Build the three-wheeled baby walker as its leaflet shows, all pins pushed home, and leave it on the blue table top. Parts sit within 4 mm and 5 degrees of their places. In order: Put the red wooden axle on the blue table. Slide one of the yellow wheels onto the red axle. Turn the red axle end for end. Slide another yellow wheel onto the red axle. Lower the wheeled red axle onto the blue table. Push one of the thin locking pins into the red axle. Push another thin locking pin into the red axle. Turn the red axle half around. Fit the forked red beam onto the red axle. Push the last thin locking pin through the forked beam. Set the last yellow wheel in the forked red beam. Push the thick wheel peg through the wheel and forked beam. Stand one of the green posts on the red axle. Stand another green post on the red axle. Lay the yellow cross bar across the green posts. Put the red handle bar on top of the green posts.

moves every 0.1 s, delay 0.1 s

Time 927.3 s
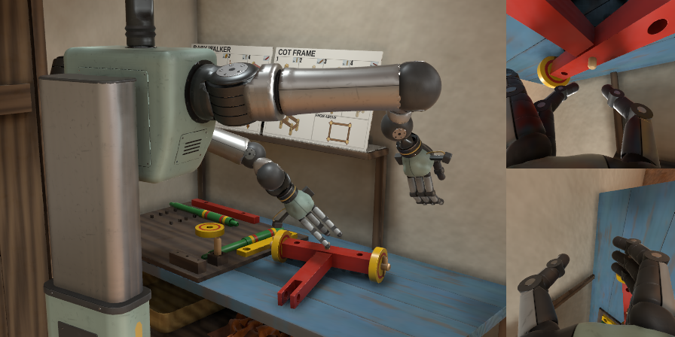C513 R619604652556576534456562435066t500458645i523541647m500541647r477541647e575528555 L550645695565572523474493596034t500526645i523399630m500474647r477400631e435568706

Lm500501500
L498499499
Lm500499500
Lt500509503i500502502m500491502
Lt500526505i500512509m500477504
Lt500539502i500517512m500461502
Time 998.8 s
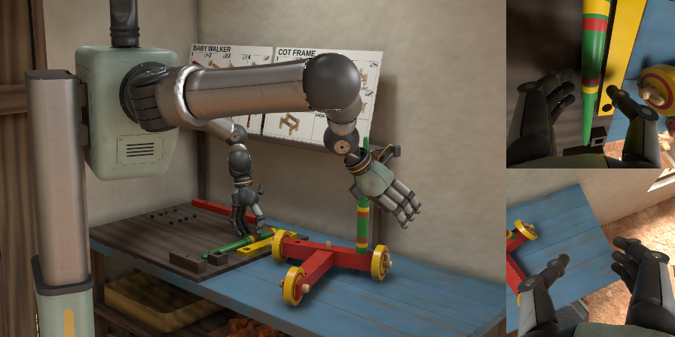C513 R582604600561577522542492410065t500458645i523541647m500541647r477541647e529523514 L499665745516598486570479432047t500534645i523468646m500468647r477468646e426551751

L500509498
L499505499
L500502499
hold
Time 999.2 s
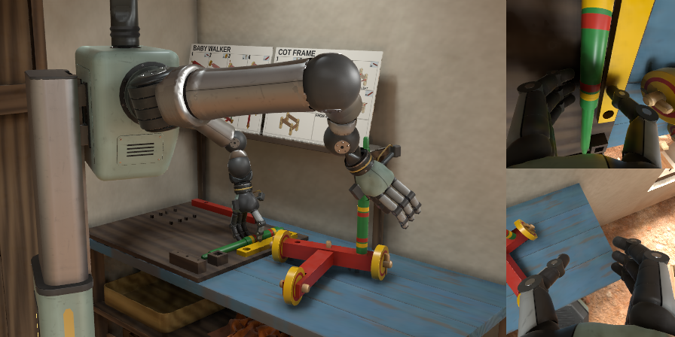C513 R582604600561577522542492410065t500458645i523541647m500541647r477541647e529523514 L499669744517598486571478433047t500534645i523468646m500468647r477468646e428553750

L499499499
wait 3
Lt500497500i500503500m500503500r500503500
Lt500495500i500504500m500505500r500505500
Lm500505500
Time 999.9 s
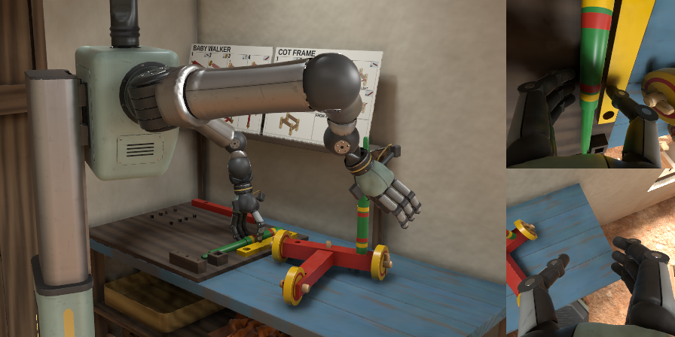C513 R582604600561577522542492410065t500458645i523541647m500541647r477541647e529523514 L499669744517598486571478433045t500533645i523469646m500469647r477469647e428553750

Lt500495500i500504500m500505500r500505500
Lt500495500i500504500m500505500r500505500
Li500504500m500505500r500505500
Lt500495500i500504500m500505500r500505500
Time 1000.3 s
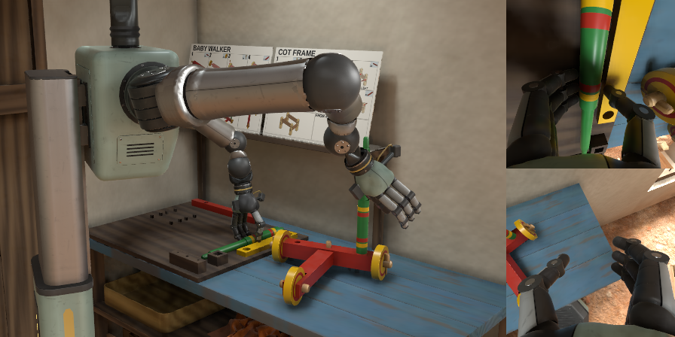C513 R582604600561577522542492410065t500458645i523541647m500541647r477541647e529523514 L499669744517598486571478433035t500528645i523474646m500475647r477475647e428553750

Lt500495500i500504501m500505500r500505500
Lt500501500i500504501m500505500r500505500
Lt500501500i500504500m500505500r500505500
Li500506500m500501500r500499500
